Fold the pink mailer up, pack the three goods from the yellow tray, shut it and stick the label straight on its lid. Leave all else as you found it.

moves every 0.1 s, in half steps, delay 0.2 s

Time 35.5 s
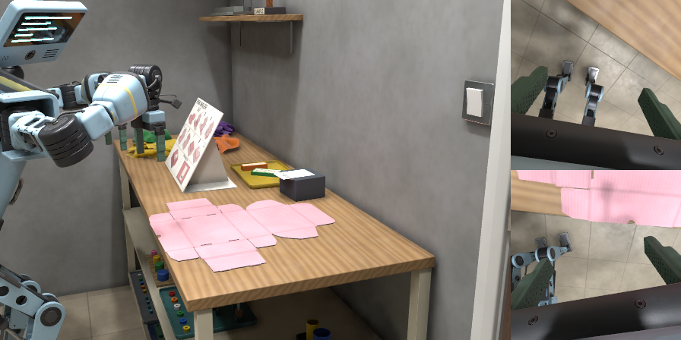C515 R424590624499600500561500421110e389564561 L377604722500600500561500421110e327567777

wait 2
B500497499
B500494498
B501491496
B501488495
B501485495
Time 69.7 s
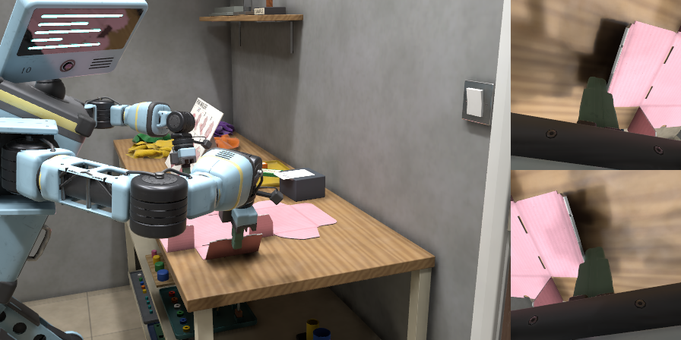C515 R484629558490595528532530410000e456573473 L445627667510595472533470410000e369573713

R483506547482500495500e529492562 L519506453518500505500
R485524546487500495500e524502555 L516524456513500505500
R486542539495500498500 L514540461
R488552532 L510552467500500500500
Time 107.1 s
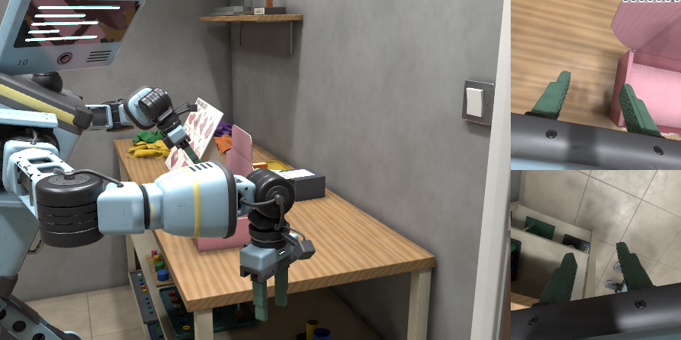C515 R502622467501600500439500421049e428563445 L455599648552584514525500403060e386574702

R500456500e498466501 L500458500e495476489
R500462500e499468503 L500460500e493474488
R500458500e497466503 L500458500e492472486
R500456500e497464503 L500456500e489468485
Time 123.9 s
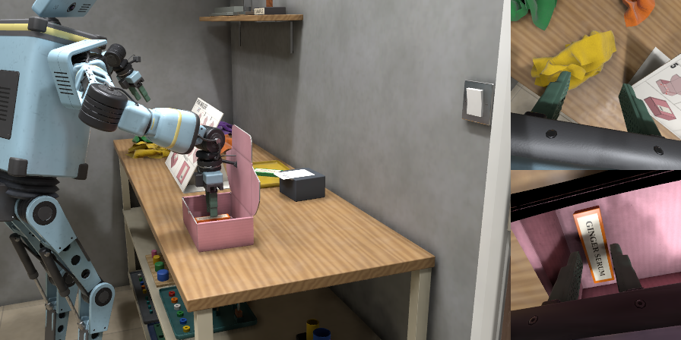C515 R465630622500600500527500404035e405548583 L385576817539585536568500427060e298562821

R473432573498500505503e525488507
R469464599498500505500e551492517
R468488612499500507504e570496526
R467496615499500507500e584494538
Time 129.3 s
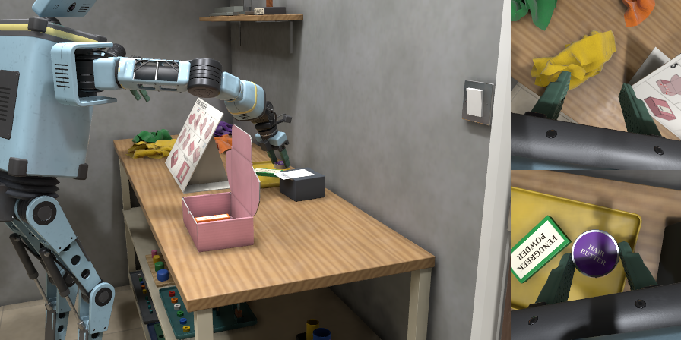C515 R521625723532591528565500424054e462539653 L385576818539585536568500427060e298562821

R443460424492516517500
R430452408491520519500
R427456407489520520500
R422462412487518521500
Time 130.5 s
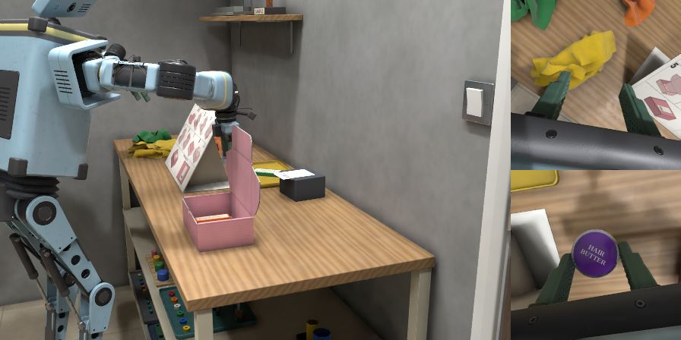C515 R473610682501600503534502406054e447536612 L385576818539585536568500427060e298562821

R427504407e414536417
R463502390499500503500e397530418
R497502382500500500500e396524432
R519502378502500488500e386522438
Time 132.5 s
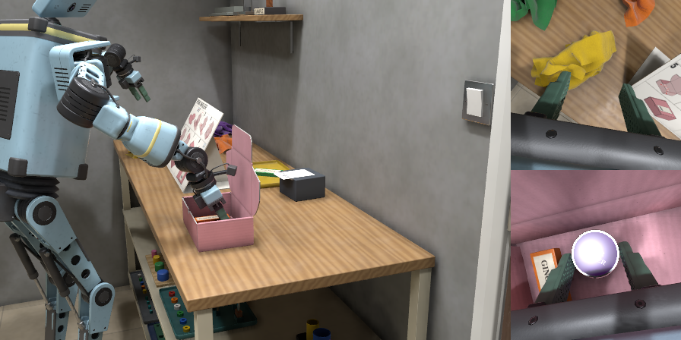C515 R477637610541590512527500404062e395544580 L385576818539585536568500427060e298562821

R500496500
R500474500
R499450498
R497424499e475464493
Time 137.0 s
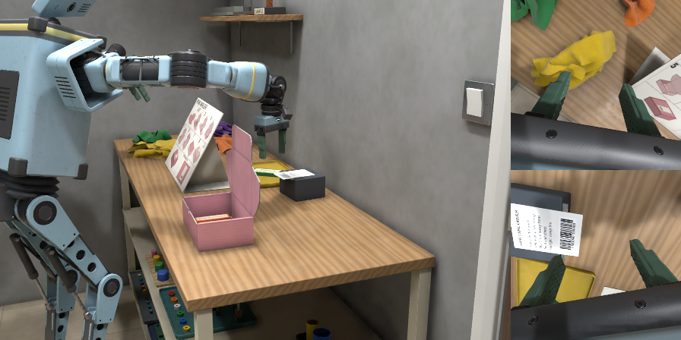C515 R511604674500600500429500430079e454531624 L385576817539585536568500427060e298562821

B498498543
B497498556
B496498564
R500498500 B496498569
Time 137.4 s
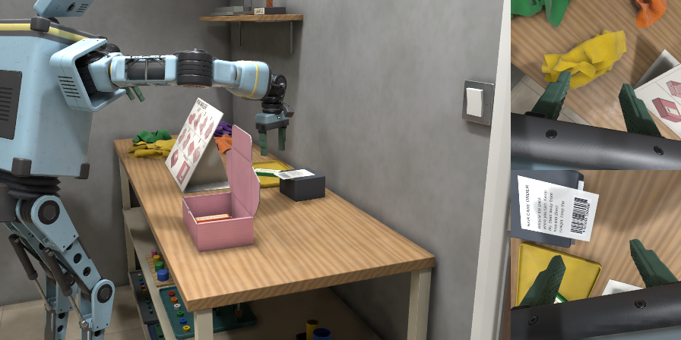C515 R512604686500600500434500425079e459531633 L376576821536585539573500432060e289562818

B496497570
B497497565
B497498557
B497499546
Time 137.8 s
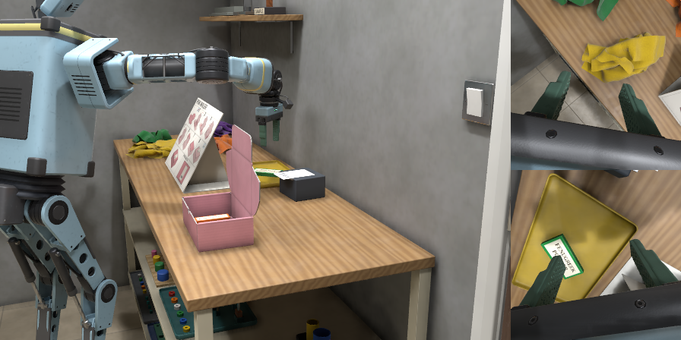C515 R511604717500600500448500415079e469531659 L353576826529585545584500446060e265562806

B498499531
B499499514
hold
hold
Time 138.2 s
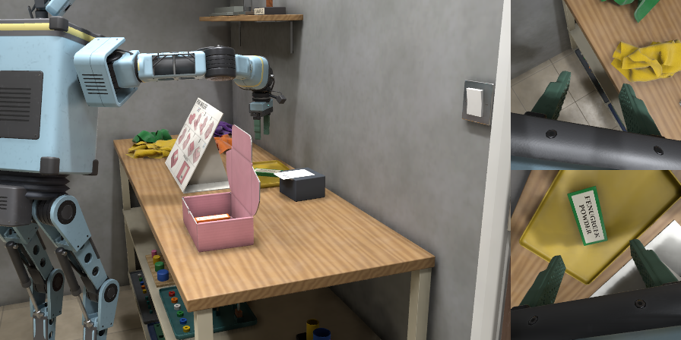C515 R504603746500600500463500407079e472531678 L331576827521585549592500460060e250562795

hold
hold
hold
hold
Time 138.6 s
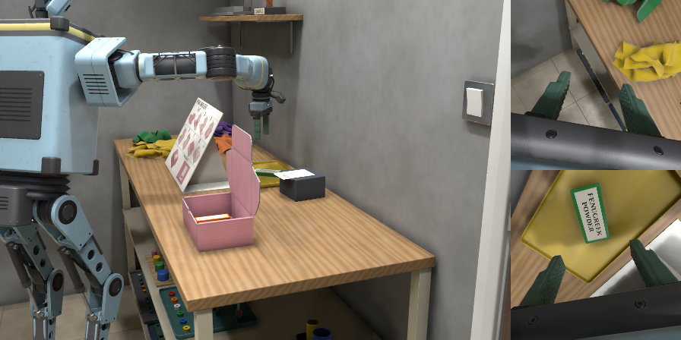C515 R504604747500600500463500407079e473531679 L331576827521585549592500461060e250562795

R505538502500500500497
R508576503500500500496
R508596503
R507592506500498500500
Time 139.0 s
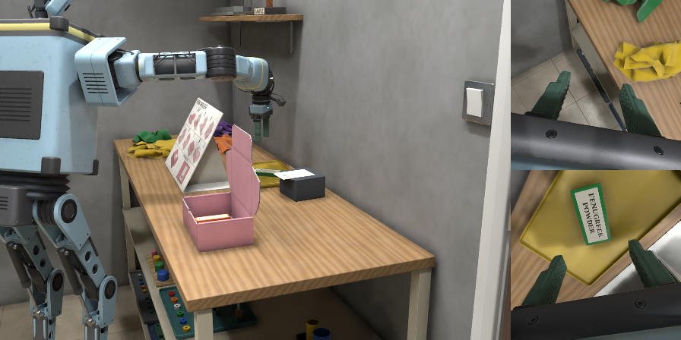C515 R505606747500600500463500407076e473531680 L330576827521585549592500461060e250562795

R503592503
R503588501
R501570502502500499497
R501548502
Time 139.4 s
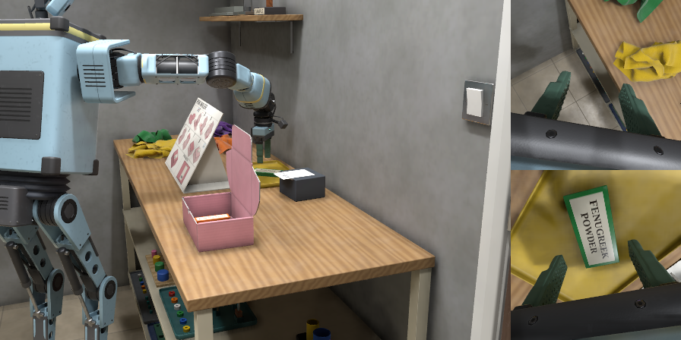C515 R506629748500600500464499407075e472536688 L330576827521585549592500461060e250562795

R500530500
R500518500500500500472
R500510500
hold
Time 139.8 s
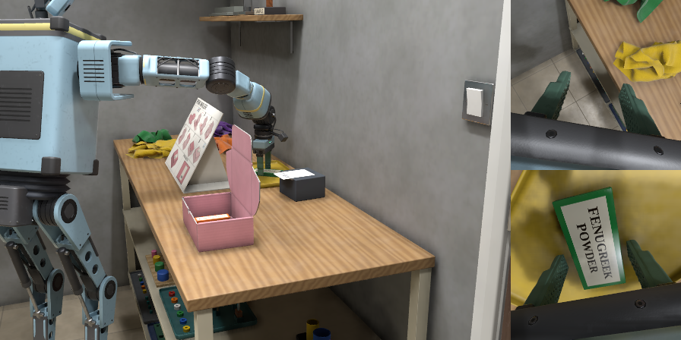C515 R506639748500600500464500407065e472541693 L330576827521585549592500461060e250562795

R500504500
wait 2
R500502500
R500492500
R500474500e503494481
R500444500
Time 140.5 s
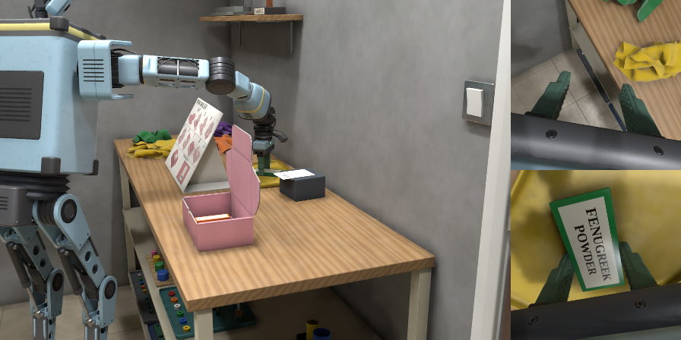C515 R506639748500600500464500407054e471542694 L330576827521585549592500461060e250562795

R499420498
R500410500
R499414498
R499412498
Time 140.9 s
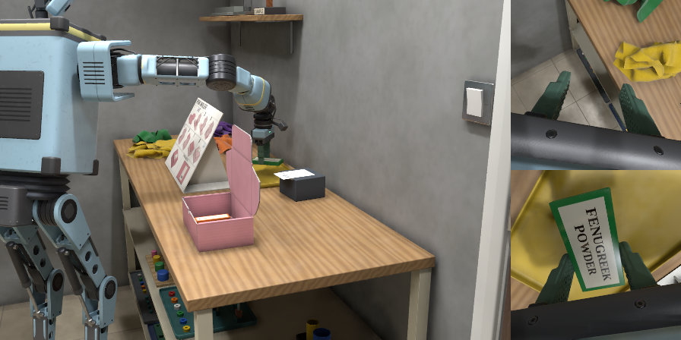C515 R506626748500600501464501407054e472538688 L330576827521585549592500461060e250562795

R500412500
R500412500
R499420498
R499450498
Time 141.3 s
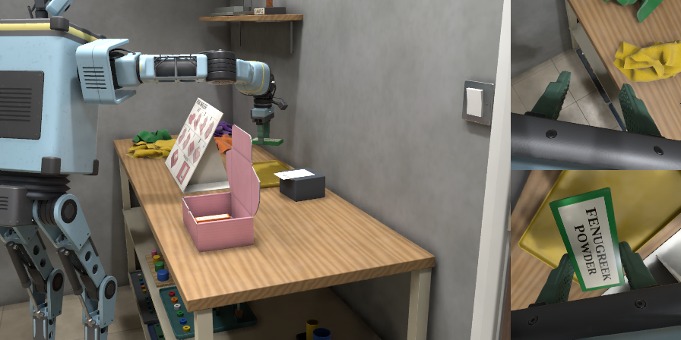C515 R506607748500600500464500407054e473534681 L330576827521585549592500461060e250562795

hold
hold
R501500502
hold
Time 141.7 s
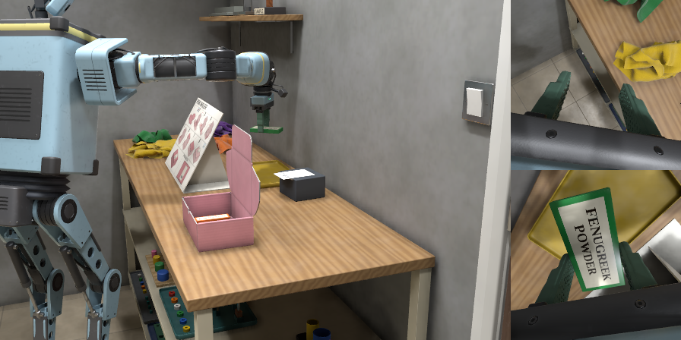C515 R506598748500600500464500407054e473532679 L330576827521585549592500461060e250562795

hold
B499499497
B494495491
B488489481
B481482470
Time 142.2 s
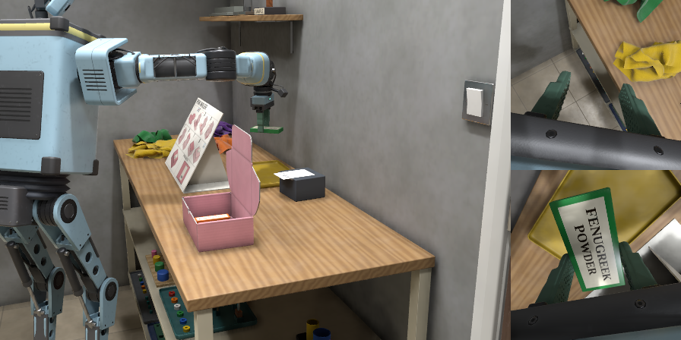C515 R506598747500600500464500407054e473532679 L331576827521585549592500461060e250562795

B475477461
B469473454
B466470448
B463468443
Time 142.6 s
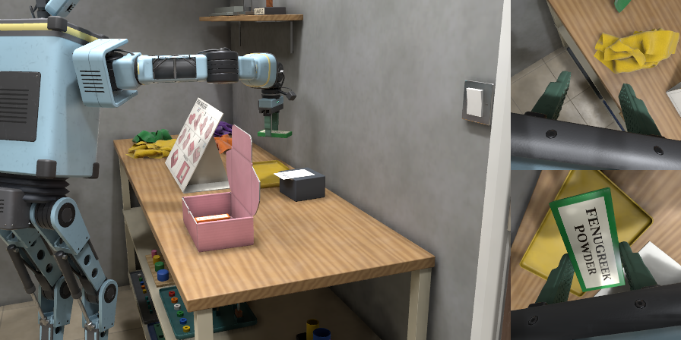C515 R514598723500600500456500410054e475532658 L346576817525585547588500453060e263562792

B461468441
B461467440
B462468442
B464469444
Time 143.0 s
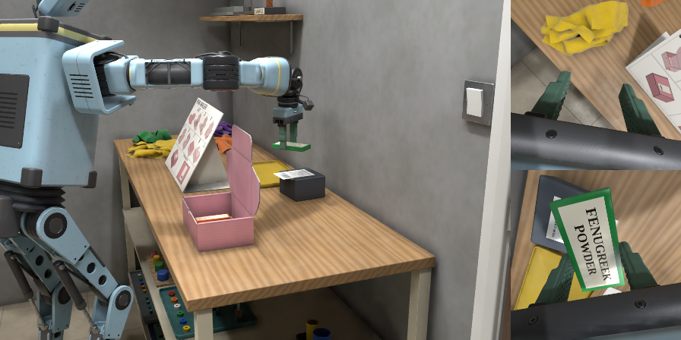C515 R524599679500600500444500417054e475532614 L371576796531585543581500441060e288562781

B467472449
B472476457
B478480465
B484485474
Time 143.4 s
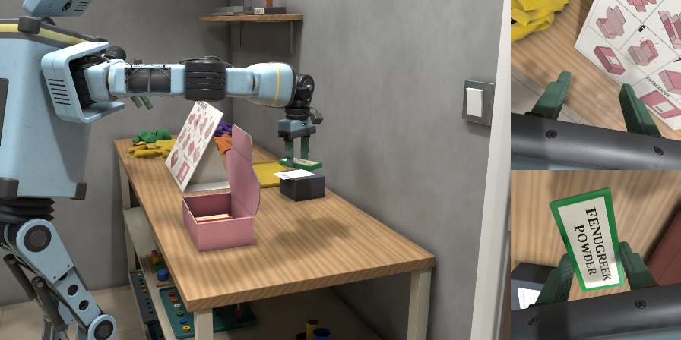C515 R526599620500600501429500429054e468532571 L398576764539585536568500427060e311562768

B490491484
B496496493
B499497495
B498493491
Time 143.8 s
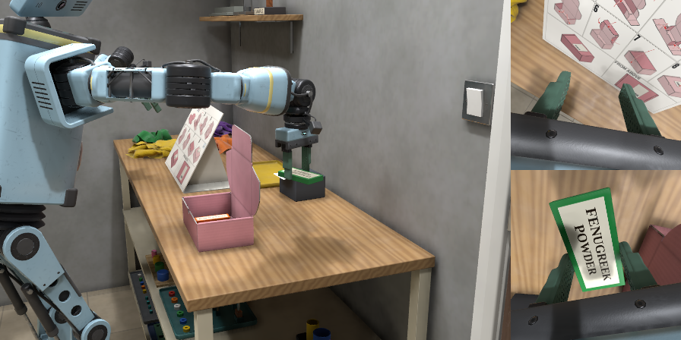C515 R524599596500600501424500435054e461532551 L407576749542585533562500422060e322562759

B496487485
R501502493500500500500 B494482478
R501502493 B492477472
B490474468
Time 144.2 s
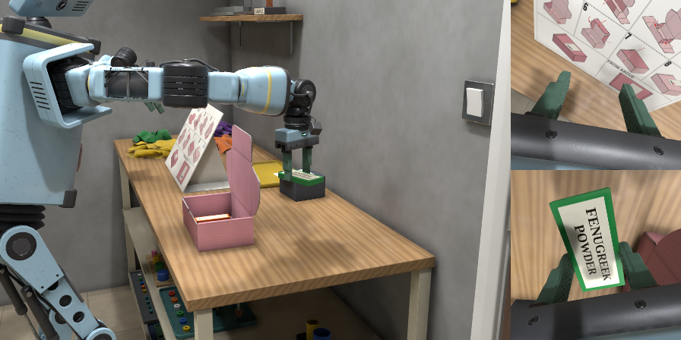C515 R524598588500600500422500437054e461532545 L412576745543585532560500420060e326562757

B489471464
B488468460
B487465456
B486464455
